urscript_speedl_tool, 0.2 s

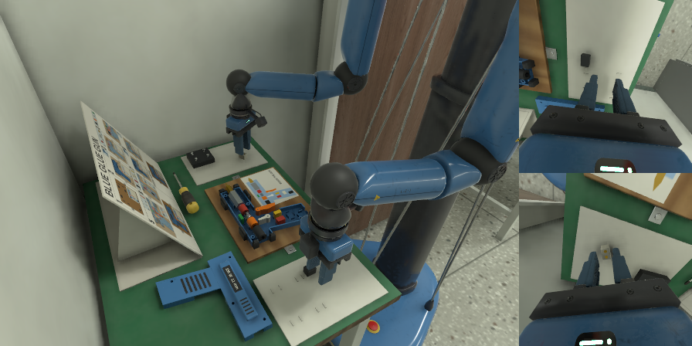R -61 608 898, 0 100 0, -56 1 -83, 27. L 115 569 402, 0 100 0, 48 0 -88, 30. Base. Camera 1432, -1 62 78, 100 1 0

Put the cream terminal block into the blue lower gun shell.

speedl(in_tool([-0.001, 0.004, 0.073, 0.00, 0.00, 0.00]), a=5) # right
rq_move(182) # right
speedl(in_tool([0.000, 0.000, 0.000, 0.00, 0.00, 0.00]), a=5) # left
rq_move(174) # left
set_base([0.000, 0.000, 0.00])
